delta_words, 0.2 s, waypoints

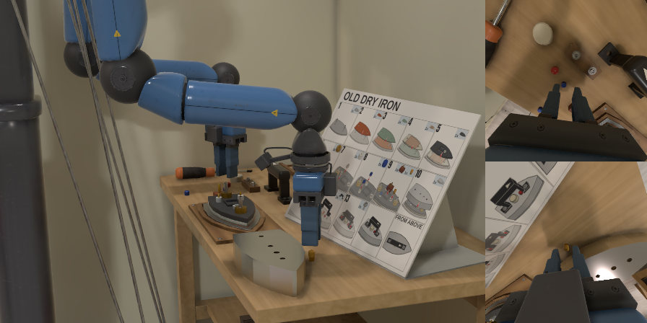R 110 448 1377, 0 100 0, -22 0 -98, 26. L -50 446 1882, 0 100 -1, 72 -1 -70, 26. Base. Camera 1296, -1 22 98, 100 3 0

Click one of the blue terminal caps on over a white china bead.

R right 0 L left 4 down 8 away 2 tipaway 0 B500500500
